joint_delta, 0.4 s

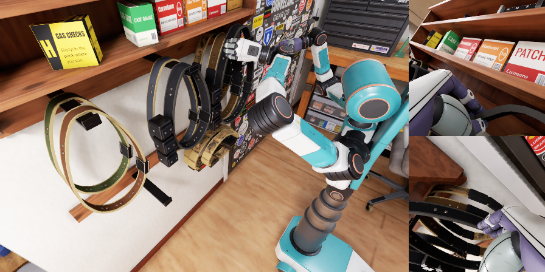R joints 76 47 -15 110 -87 76 -79, 495 -138 1312, -1 99 -12, 96 -3 -27, 93, tips 15 -10 122, 21 103 119, 4 105 123, -13 105 119, -28 101 98. L joints -39 146 80 110 32 -99 151, 587 131 1409, 98 -13 -13, -17 -89 -42, 0, tips 13 -38 122, 21 -51 120, 4 -54 123, -12 -54 119, -28 -52 107. Torso joints 332. Camera 74 841 1702, 51 -54 -67, -75 -66 -4

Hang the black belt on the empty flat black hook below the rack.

R500500500502500500501500 L505494506516507485509500t509462476i498515493m501511494r501506498l501502499
